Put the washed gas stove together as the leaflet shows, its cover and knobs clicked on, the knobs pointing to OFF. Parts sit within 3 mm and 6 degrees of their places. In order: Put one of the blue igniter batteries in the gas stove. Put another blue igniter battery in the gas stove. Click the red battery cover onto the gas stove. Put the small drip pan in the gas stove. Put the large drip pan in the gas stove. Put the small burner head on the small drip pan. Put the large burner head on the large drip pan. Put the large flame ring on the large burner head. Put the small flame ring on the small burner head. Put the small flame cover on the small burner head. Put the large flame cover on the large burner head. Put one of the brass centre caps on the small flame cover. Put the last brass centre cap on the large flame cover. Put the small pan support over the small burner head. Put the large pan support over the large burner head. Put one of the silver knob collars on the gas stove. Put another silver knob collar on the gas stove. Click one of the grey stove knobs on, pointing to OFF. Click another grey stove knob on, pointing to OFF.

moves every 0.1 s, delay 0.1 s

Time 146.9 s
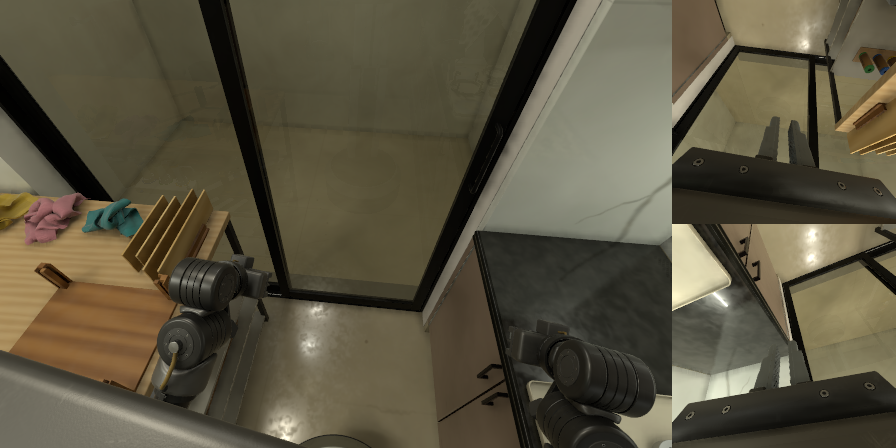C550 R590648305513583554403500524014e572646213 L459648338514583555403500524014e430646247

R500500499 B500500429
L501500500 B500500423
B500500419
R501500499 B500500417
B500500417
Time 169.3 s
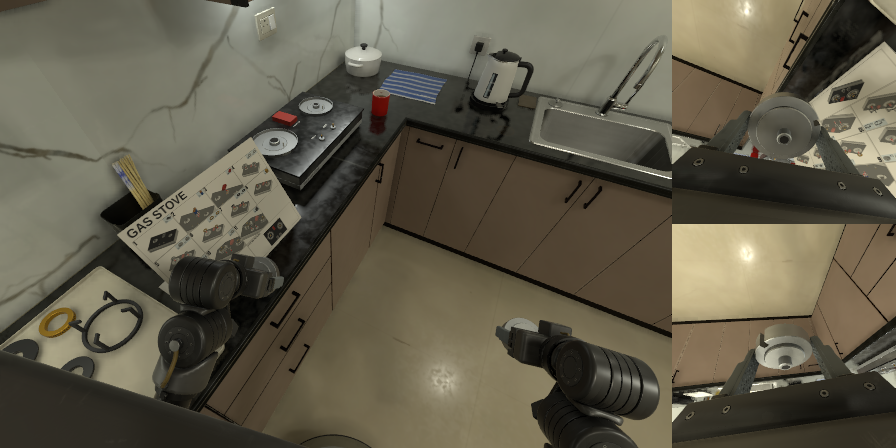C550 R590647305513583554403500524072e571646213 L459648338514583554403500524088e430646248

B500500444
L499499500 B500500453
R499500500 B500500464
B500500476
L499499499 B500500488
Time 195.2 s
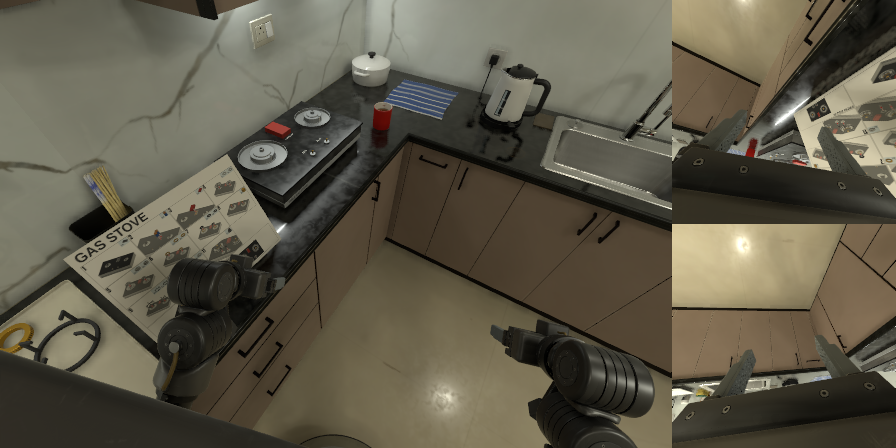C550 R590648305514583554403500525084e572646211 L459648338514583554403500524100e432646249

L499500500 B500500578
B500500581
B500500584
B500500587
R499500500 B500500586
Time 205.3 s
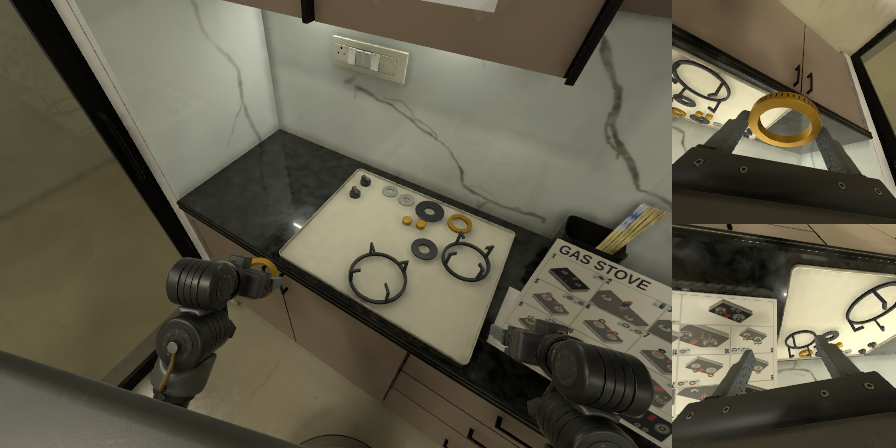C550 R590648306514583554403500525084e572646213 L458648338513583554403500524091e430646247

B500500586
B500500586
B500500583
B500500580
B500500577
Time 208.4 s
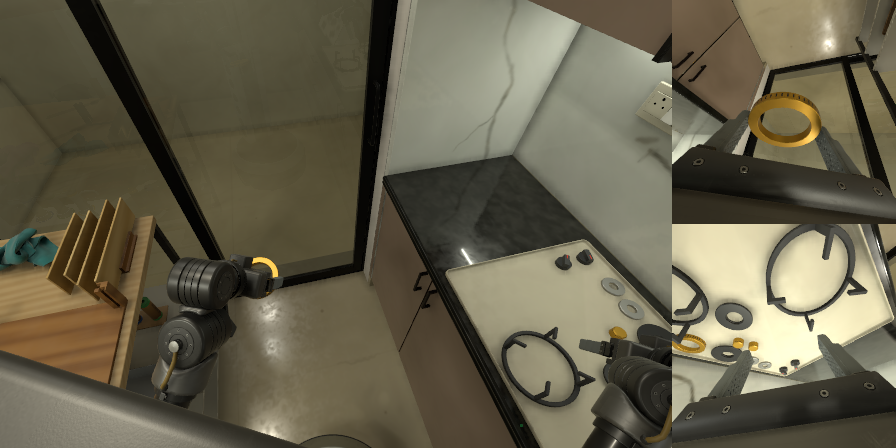C550 R641659300517588544408498539091e577644239 L459648338514583554403500525091e430646248

R566513492496506501500
R567513492496506501500
R567514492496506501500
R566513492496506501500
R563512492496506501500
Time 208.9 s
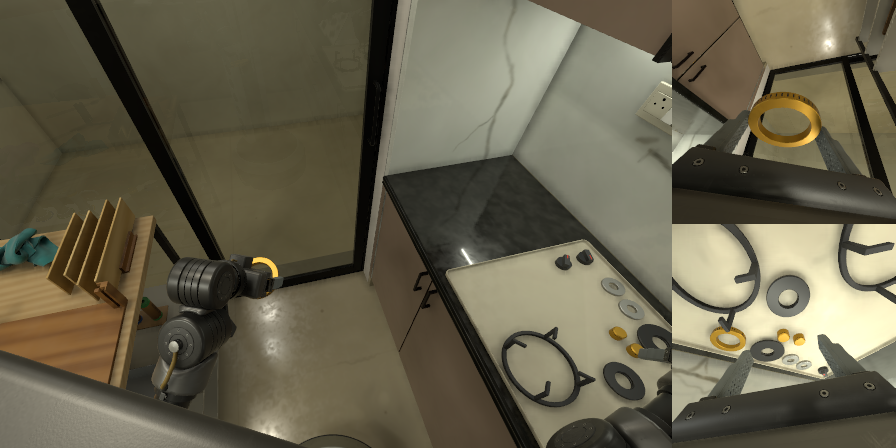C550 R675666296518592536412498548091e596634255 L459648338514583554403500525091e430646248

R557511493497505500500
R550509494497504500500
R541507495497504500500
R533505496
R518503497499502500500
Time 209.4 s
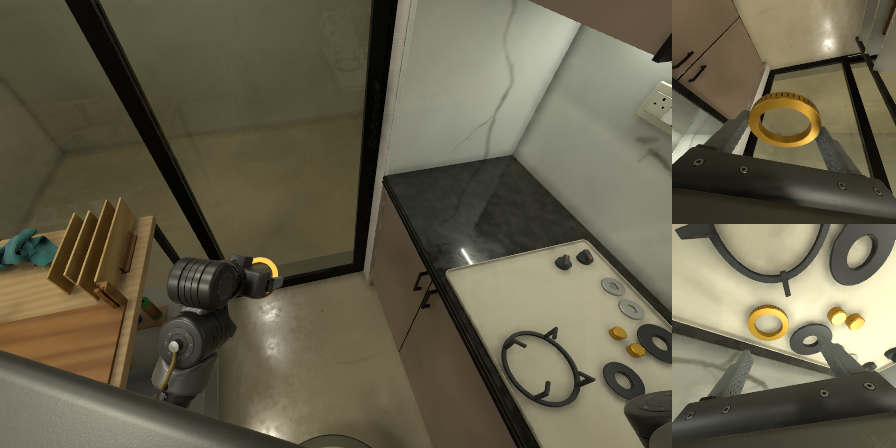C550 R702672293519594529417499555091e618619261 L459648338514583554403500525091e430646248

R507500498
hold
hold
hold
R500500500
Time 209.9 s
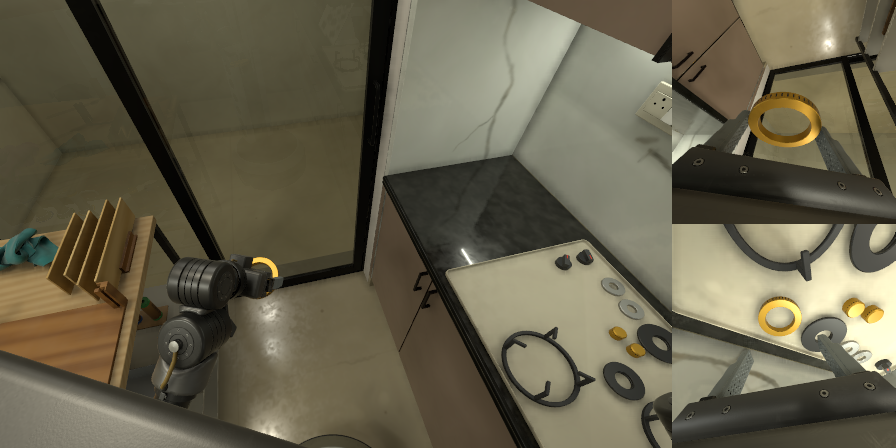C550 R707673293519594528417500557091e622615261 L459648338514583554403500525091e430646248

R500507500
R500520500
R500529500500500499500
R501531500
R501527500
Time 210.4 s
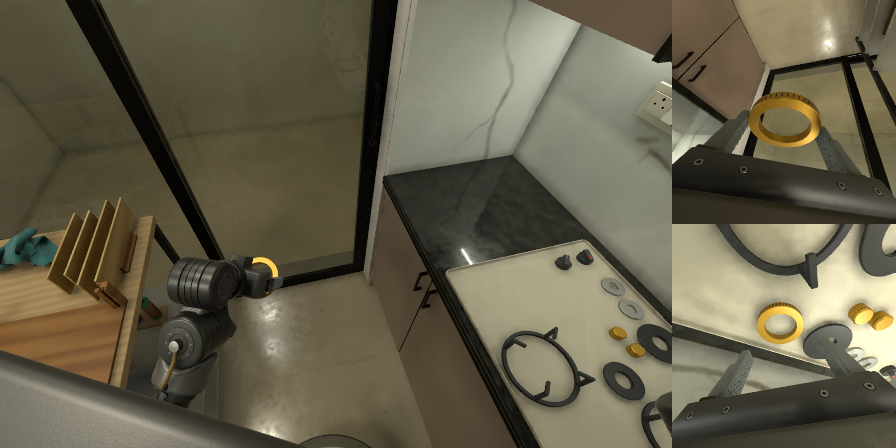C550 R707681293520594528417500556091e623615261 L459648338514583554403500525091e430646248

R501521499
R499514499
R499509500
R500505500
hold
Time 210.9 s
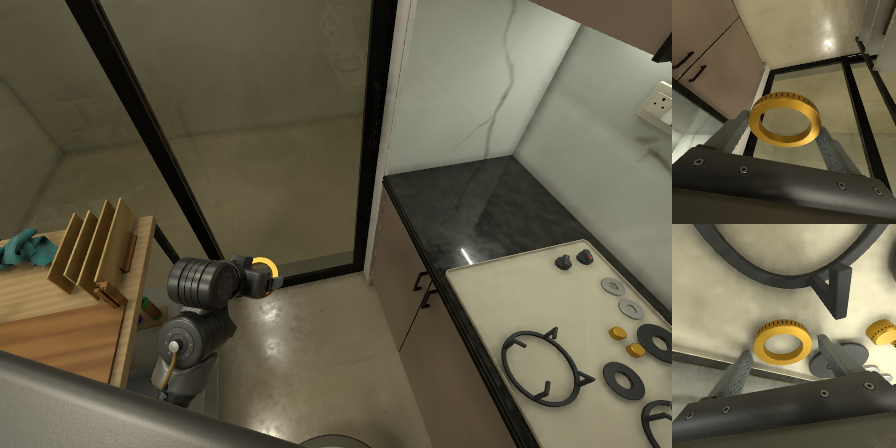C550 R707690293520594528417501556091e625614259 L459648338514583554403500525091e430646248

R500501499500500500479
hold
hold
hold
hold
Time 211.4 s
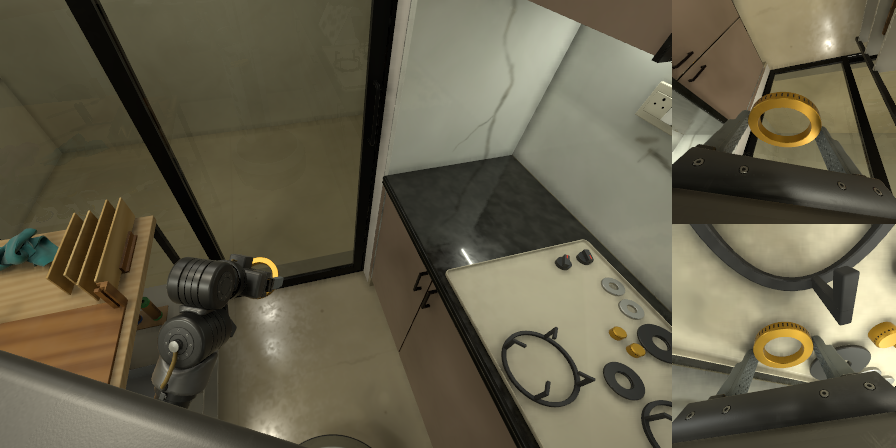C550 R707690293520594528417500556076e625614259 L459648338514583554403500525091e430646248

R500499500500500500493
R500499500500500500504
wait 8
R500487499
R500474499e491503507
R498460500501499500500e489505508
R493452501501498500500e487508506
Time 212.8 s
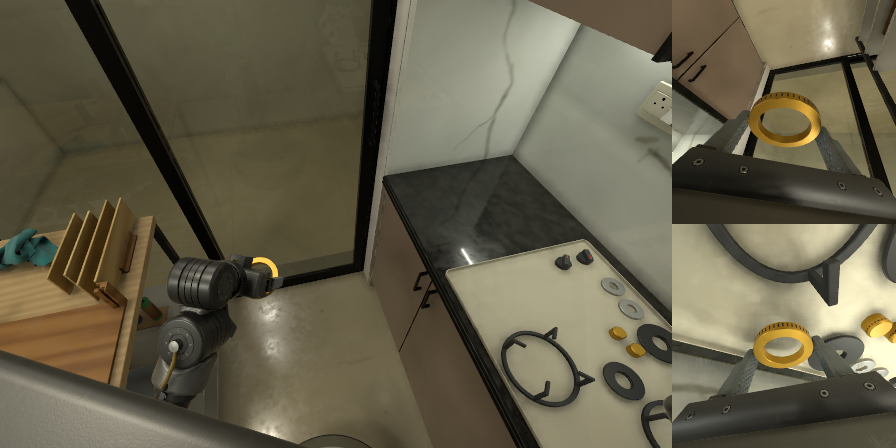C550 R707681293520594529417500556076e622615261 L459648338514583554403500525091e430646248

R477454502502497499500
R459463505503496499500
R444475507503495499500
R438483507503494499500
R435489507504494499500
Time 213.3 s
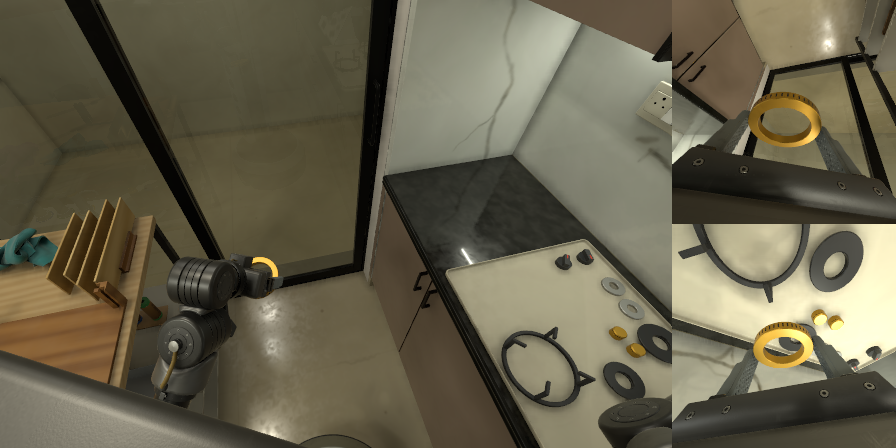C550 R686664295520592534414500550076e605629257 L459648338514583554403500525091e430646248

R436490507504494499500
R436490507503494499500
R436489507503494499500
R436489507504494499500
R436489507504495499500
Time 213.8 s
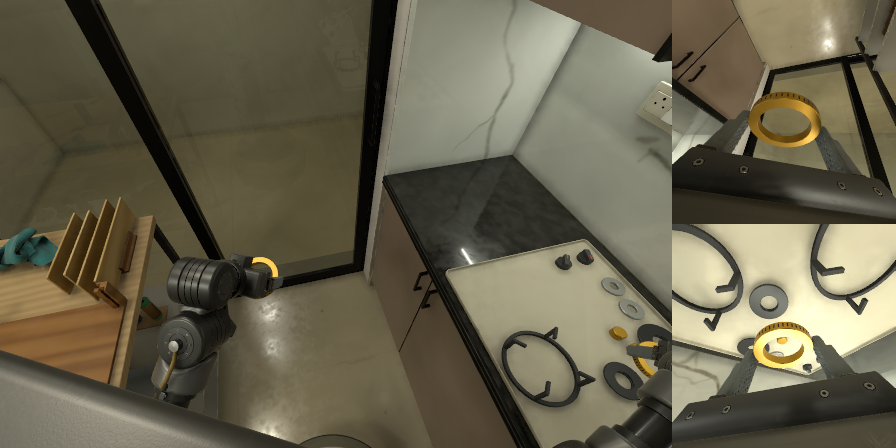C550 R654658299519589542409500541076e583641245 L459648338514583554403500525091e430646248

R435489507503495500500e471511468
R436488506503494499500e476509466
R436489506504494499500e477507467
R436489507504494499500
R437488507504494499500
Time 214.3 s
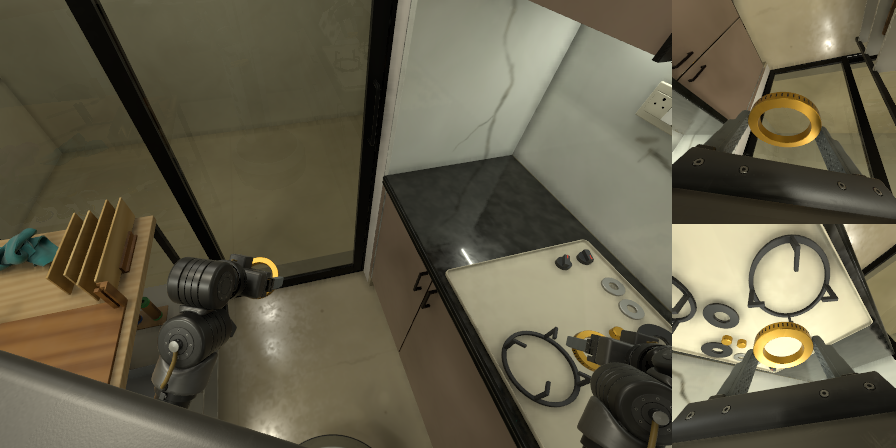C550 R624653302517586548406500534076e573645231 L459648338514583554403500525091e430646248

R440489507504495499500
R445490506504495500500
R451491505503496500500
R461493504502496500500
R470495503
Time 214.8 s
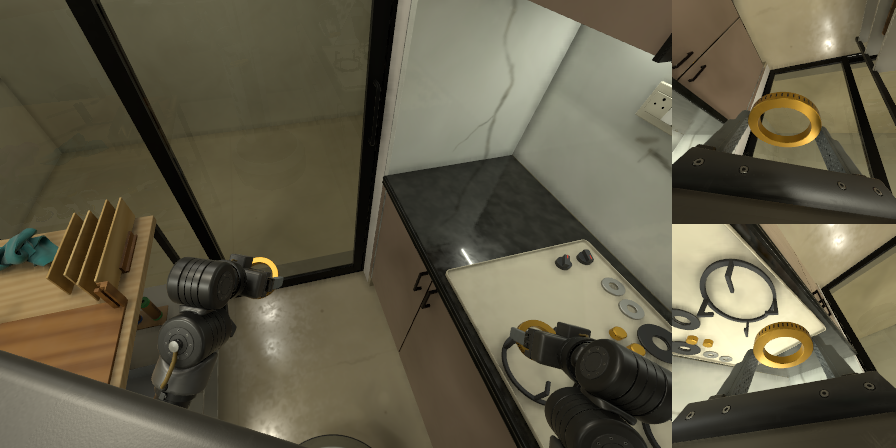C550 R595648305514583554403500526076e572646214 L459648338514583554403500525091e430646248

R482497502501498500500
hold
hold
hold
hold
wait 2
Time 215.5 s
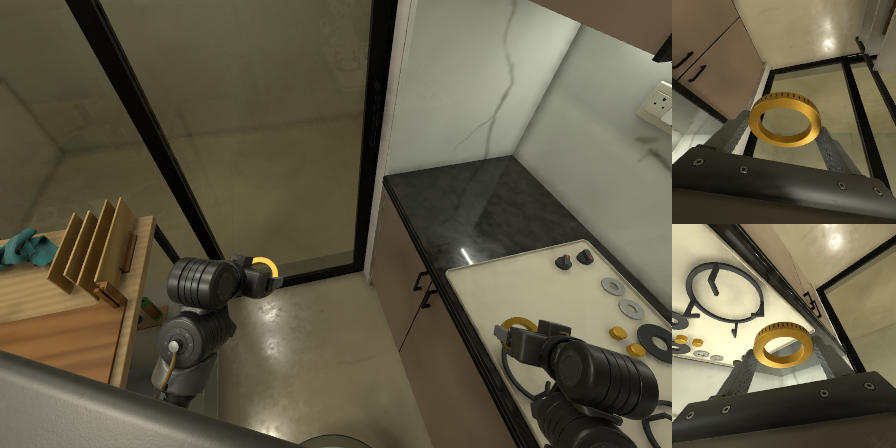C550 R590647305513583555403500524076e572646212 L459648338514583554403500525091e430646248

R500500500
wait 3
B500500504
B500500514
B500500528
B500500543
R499499501 L498500499 B500500556
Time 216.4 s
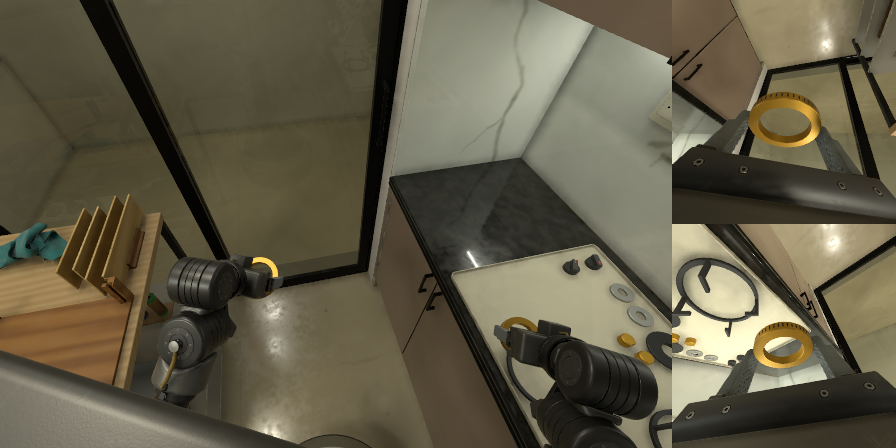C550 R590648305513583555403500524076e571646214 L459648338514583554403500525091e429646247

B500500565
R499499500 L498499499 B500500572
B500500575
B500500575
B500500573
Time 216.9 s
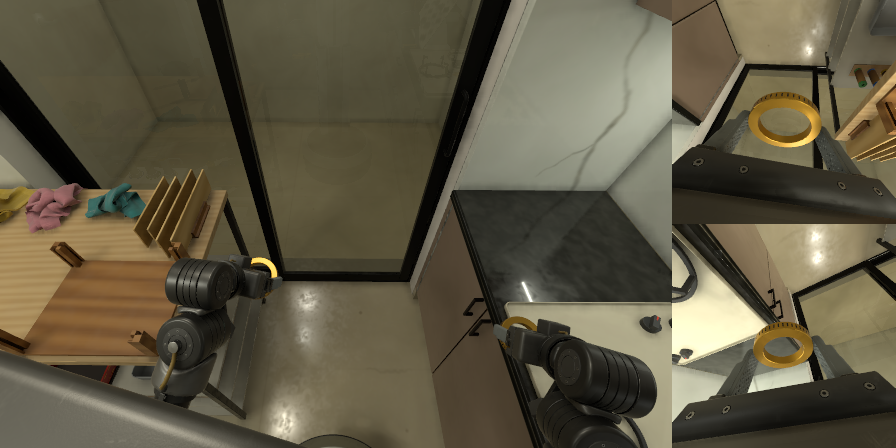C550 R590647306513583555403500524076e572646215 L458648338514583554403500525091e430646245

B500500567
B500500557
L501499500 B500500546
B500500532
B500500518
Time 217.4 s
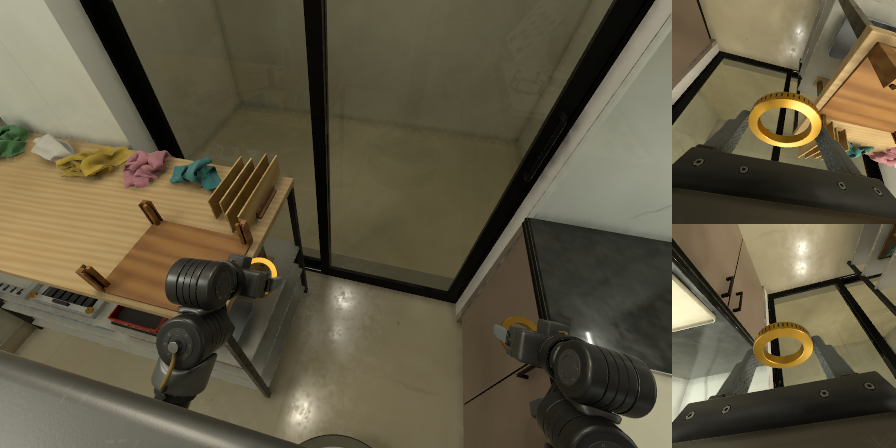C550 R590647306514583554403500524076e572646213 L458648338514583554403500525091e431646247

R501500499 L501499500 B499500506
L502499500 B495500500
R501499498 B489500499
B483500499
B478500499
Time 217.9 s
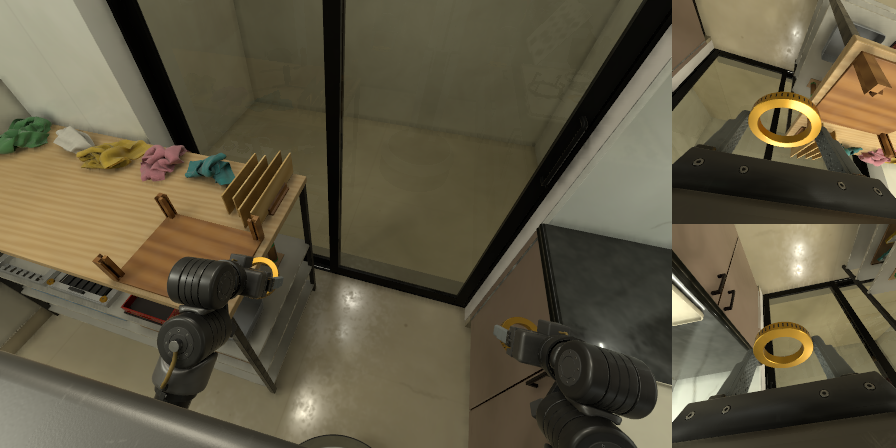C550 R590648305513583554403500524076e571646210 L459648338514583554403500525091e430646246

B472500499
B466500499
B461500499
B456500500
B451500500
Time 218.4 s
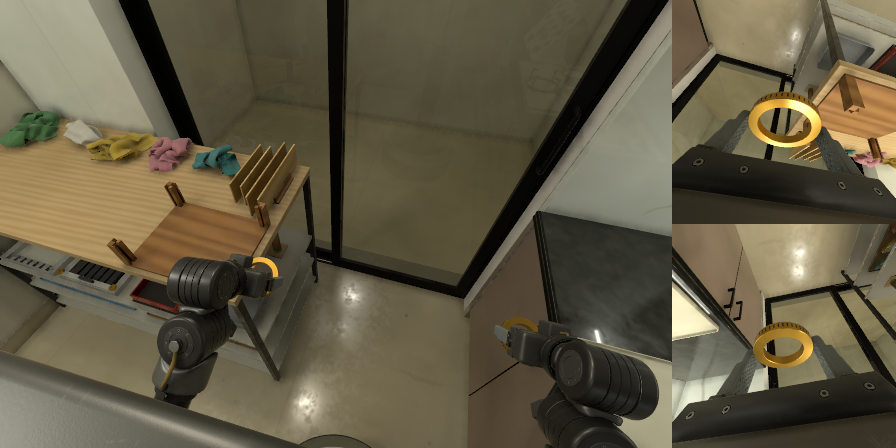C550 R590648305513583554403500524076e571646209 L459648338514583554403500525091e429646245

B446500499
B442500499
B439500499
B435500499
B433500499
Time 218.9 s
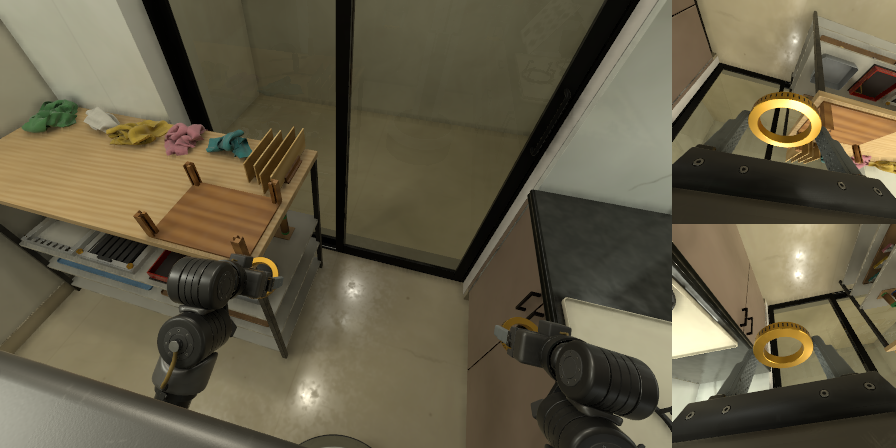C550 R590647305513583555403500524076e572646212 L459648338514583554403500525091e430646248

B431500499
B428500499
B425500499
B425500499
B423500499
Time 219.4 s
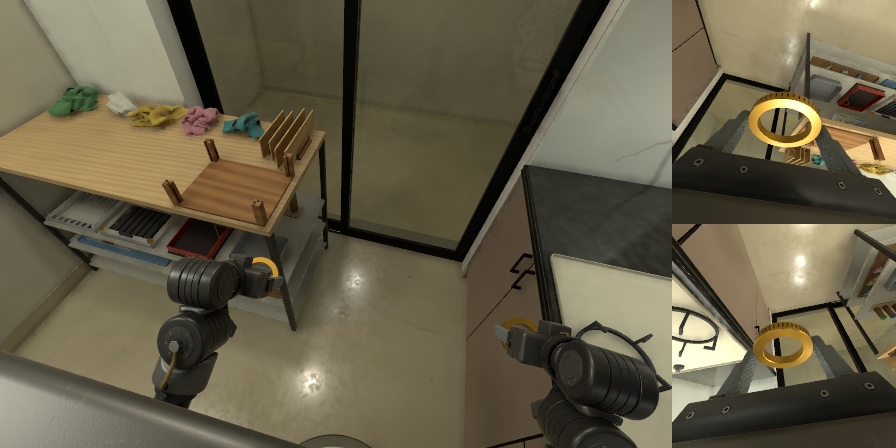C550 R590647305513583555403500524076e571646209 L459648338514583554403500525091e429646244

B422500499
B422500499
B424500499
B424500498
B426500499
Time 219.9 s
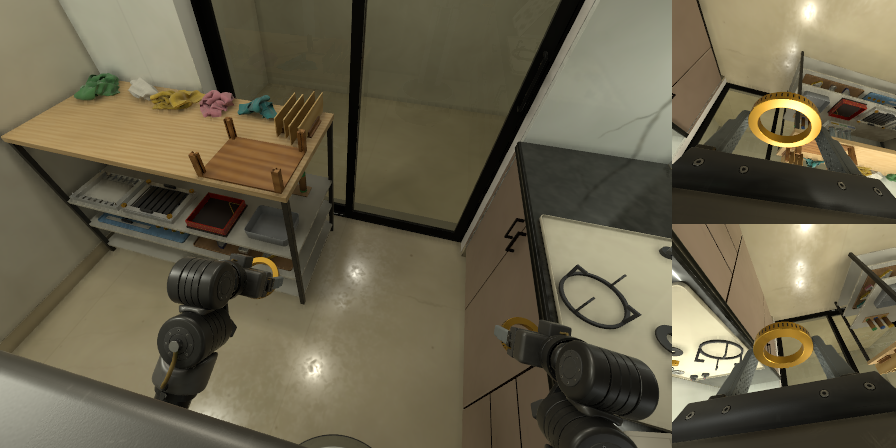C550 R590647305513583555403500524076e572646213 L459648338514583554403500525091e430646248

B428500499
B430500499
R500500501 B433500499
B436500499
B438500499
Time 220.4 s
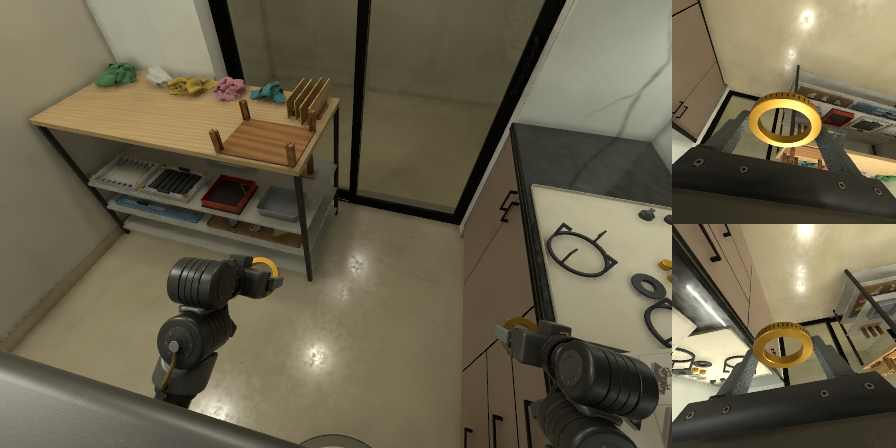C550 R590647306513583555403500524076e571646210 L459648338514583554403500525091e430646245

B442500499
B448500499
B452500499
B456500499
B461500500
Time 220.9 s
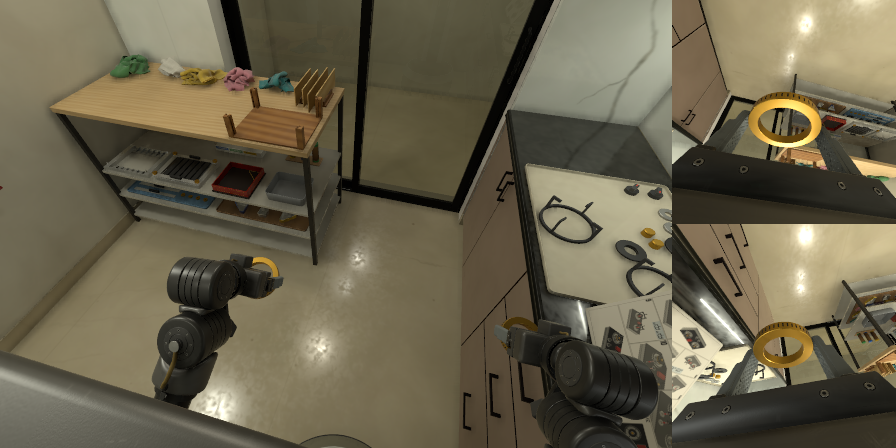C550 R590647306513583555403500524076e572646213 L459648338514583554403500525091e430646248

B466500500
B472500500
B478500499
B483500500
B489500500
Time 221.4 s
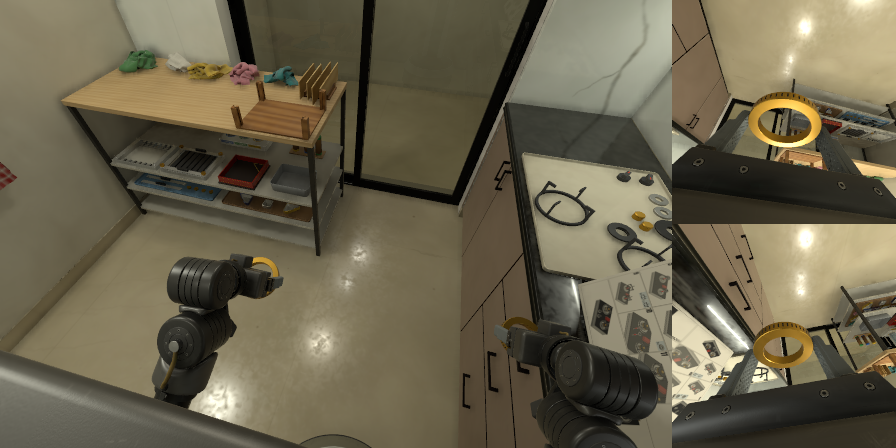C550 R591647306513583555403500524076e572646212 L459647338514583554403500525091e430646248

hold
B499500498
L500500501 B500500493
B500500485
B500500478
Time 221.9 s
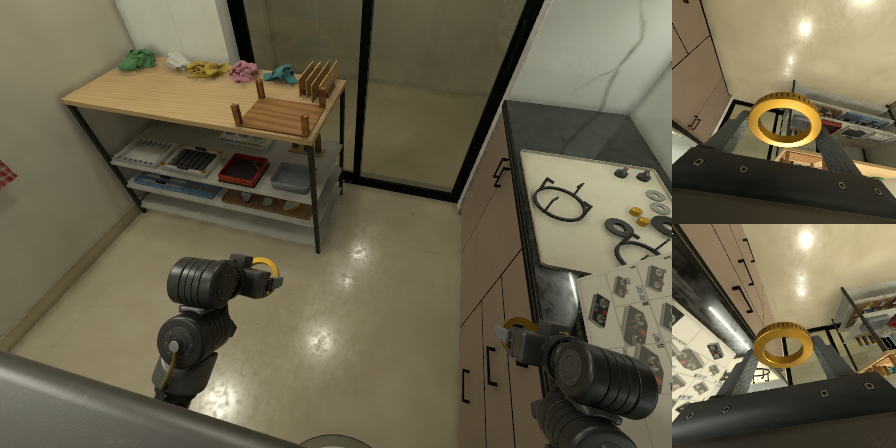C550 R590647305513583555403500524076e572646212 L459648338514583554403500525091e431646248

B500500472
R501499498 L501499499 B500500465
B500500459
B500500453
B500500448
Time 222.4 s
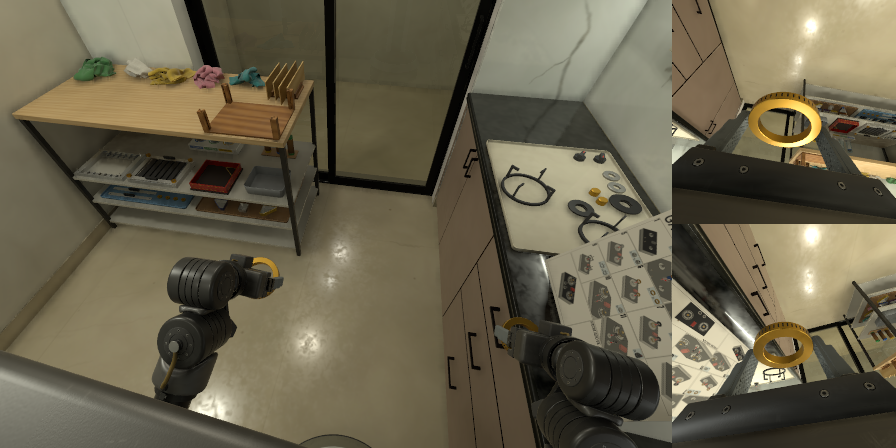C550 R591647305513583555403500524076e572646211 L459648338514583554403500525091e431646249

B500500442
L501499500 B500500437
B500500433
B500500428
B500500424
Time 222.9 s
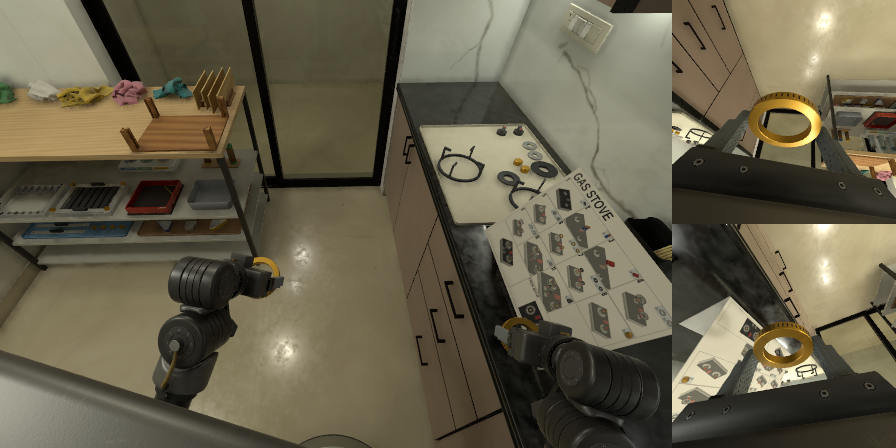C550 R591647305513583555403500524076e571646210 L459648338514583554403500525091e431646250

R500499499 L500499499 B500500421
B500500419
R501499499500501500500 B500500416
B500500414
R500500499 B500500413
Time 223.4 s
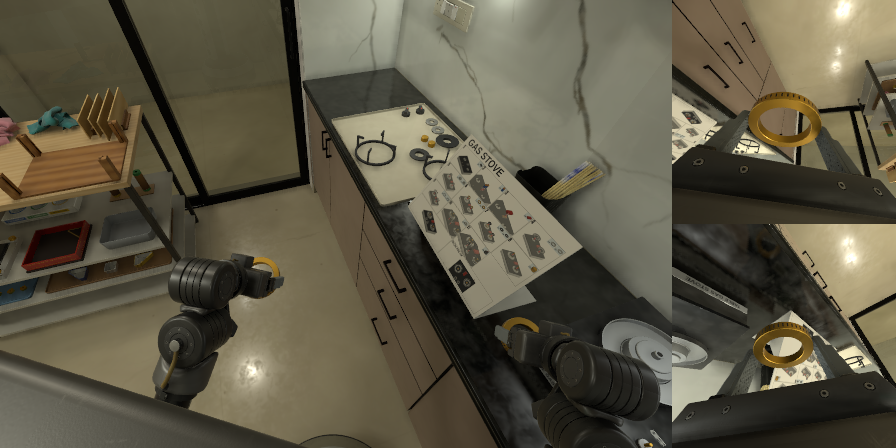C550 R591647305514583554403500524076e572646212 L459648338514583554403500525091e430646248

B500500411
B500500412
B500500412
B500500412
B500500413
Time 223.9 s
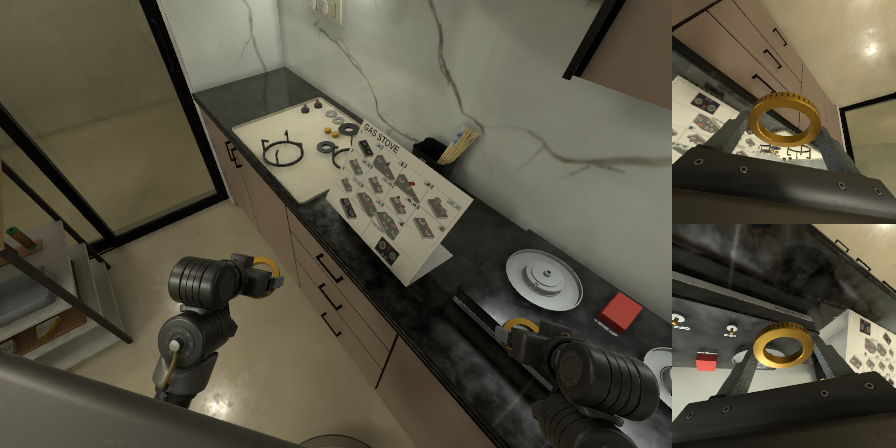C550 R591647305514583554403500525076e572646210 L459648338514583554403500525091e431646250

B500500415
B499500417
B499500420
B500500423
B501500427
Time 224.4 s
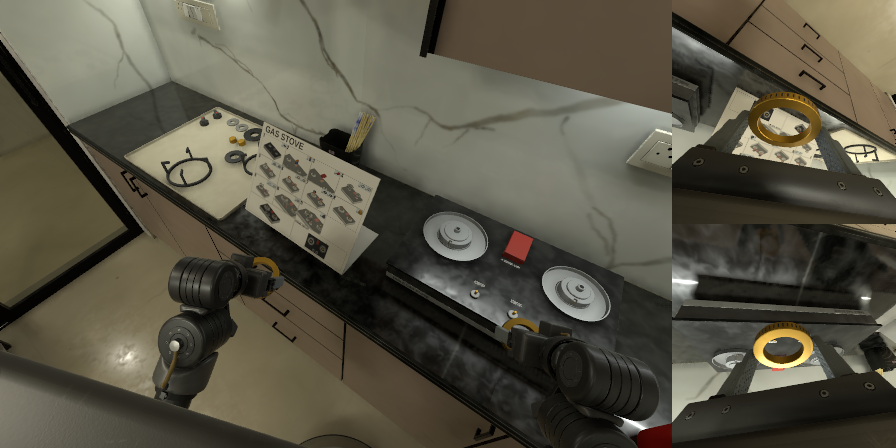C550 R591648305514583554403500525076e572646210 L459648338514583554403500525091e431646250

B500500431
B500500435
R500499500 B500500441
B500500446
B500500452
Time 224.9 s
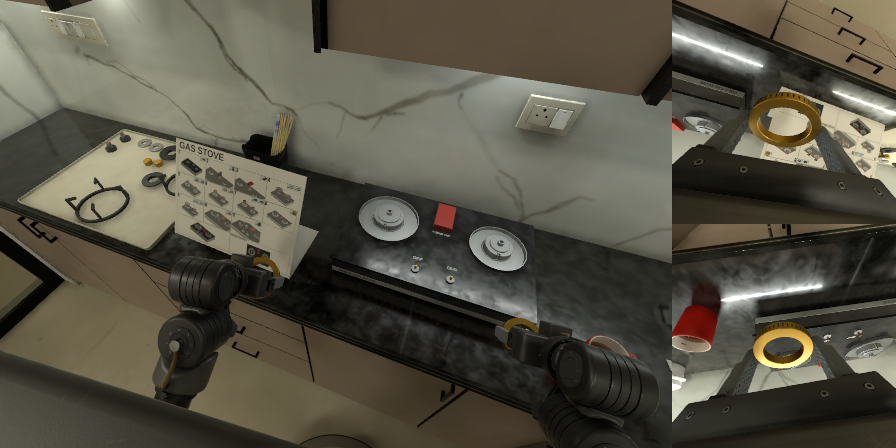C550 R591647305514583554403500525076e572646211 L459648338514583554403500525091e431646249

R499499500 B500500457
B500500463
L499499499 B500500469
L499499499 B500500476
B500500483
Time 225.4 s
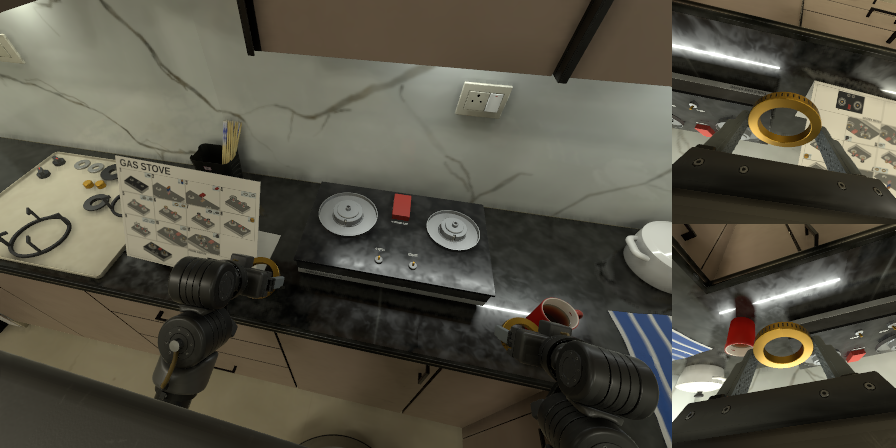C550 R591647305514583554403500525076e572646212 L459648338514583554403500525091e430646248

R499499500500499500500 L499500499 B500500490
hold
L499499500
R500500500
hold
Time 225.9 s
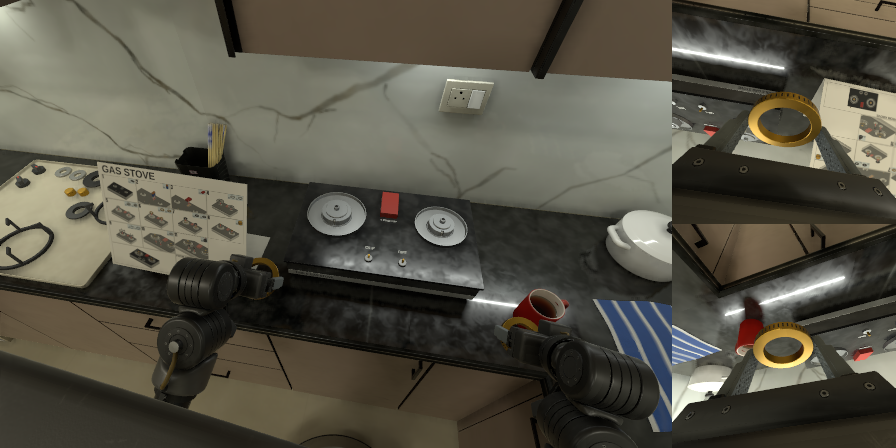C550 R590647305513583554403500524076e572646213 L459648338514583554403500525091e430646248

hold
R500500502 L501499502
R498501516499500500500 L508501512499498500500
R495502533497501501500 L516502525497497500500
R493504550496501501500 L524504539496496501500
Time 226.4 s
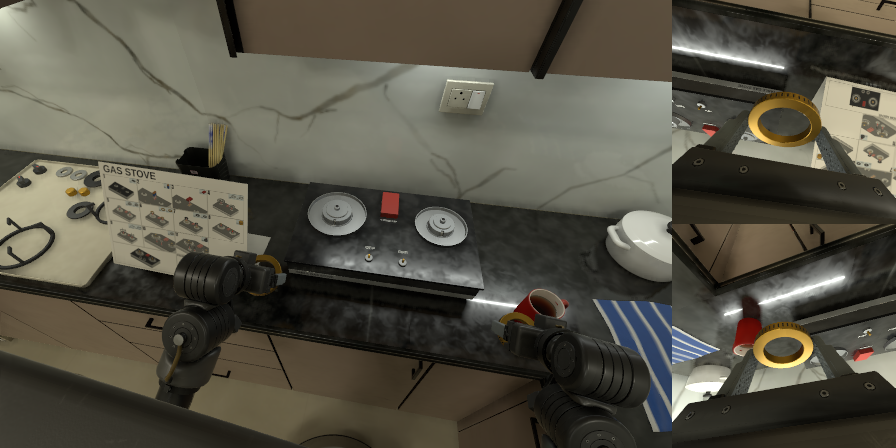C550 R590648312513584553403500524076e574646221 L462648344512584553402500522091e431646256

R492505562496501502500 L530505548495495500500
R491506565495501502500 L532505551495494500500
R489504565495501502500 L533504551495494500500
R489504565496501501500 L533503550496494500500
R489504566496501502500 L534503551495494500500
